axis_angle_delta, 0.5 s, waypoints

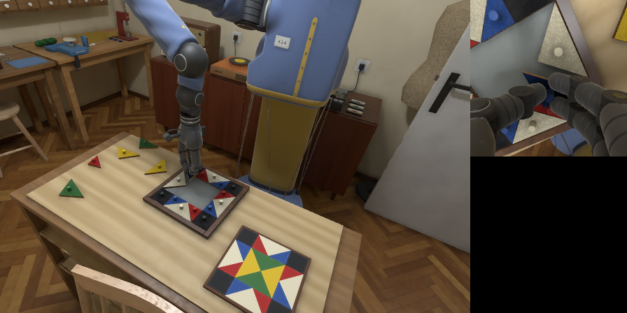R 682 -176 82, 1 1 -100, -63 -77 -1, 2, tips 0 -14 177, 15 9 177, -15 13 179. Base. Camera 1279 177 663, -76 -25 -60, -38 92 9

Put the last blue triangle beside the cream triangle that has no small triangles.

position: -0.2 -1.2 -2.3; rotation: -0.66 0.70 -0.29 0.8; gripper: 0.0; thumb: 0.0 0.2 -0.1; index: 0.0 0.1 0.0; middle: 0.0 -0.3 -0.1
base: 0.0 0.0 0.0
